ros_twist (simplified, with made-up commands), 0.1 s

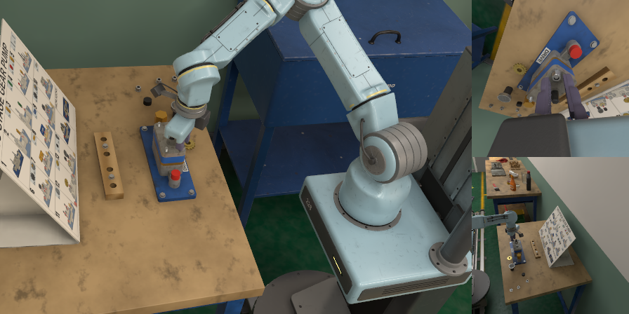R 481 -176 111, 1 -1 -100, 64 77 0, 19. Camera 821 788 1071, -32 -65 -69, -94 28 17

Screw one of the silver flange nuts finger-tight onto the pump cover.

twist: {linear: {x: 0.012, y: 0.012, z: -0.046}, angular: {x: 0.08, y: -0.02, z: 0.00}}
gripper: {position: 0.000}
